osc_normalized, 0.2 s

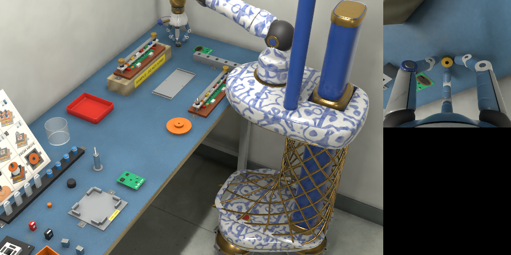R 629 -246 29, 0 0 -100, 43 -90 -1, 35, tips 0 -25 147, 22 13 147, -22 12 147. Base. Camera -456 1576 1275, 37 -67 -64, -87 -49 0

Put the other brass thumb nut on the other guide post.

[-0.001, 0.000, -0.053, 0.000, 0.000, 0.000, 0.51, 0.000, 0.000, 0.000, 0.000, 0.000, 0.000, 0.000, 0.000, 0.000, 0.000, 0.000, 0.000]
